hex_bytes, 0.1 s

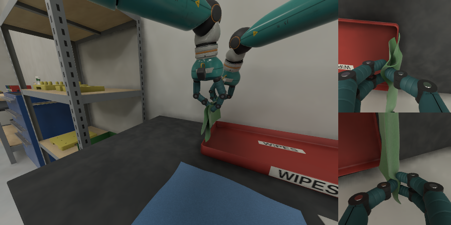R 228 76 521, 0 86 52, -81 -30 50, 0, tips 0 -3 144, 12 10 147, -12 10 144. L 128 76 371, 16 97 18, -86 5 50, 0, tips 0 -7 139, 12 -20 146, -12 -18 146. Base. Head 5 15. Camera 234, 0 26 97, 100 0 0

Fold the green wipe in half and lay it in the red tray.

8257DC8387E582C807FFF8008008008008008008008008008107E68477FA81A7FFFFF800800800800800800800800800800800800800800
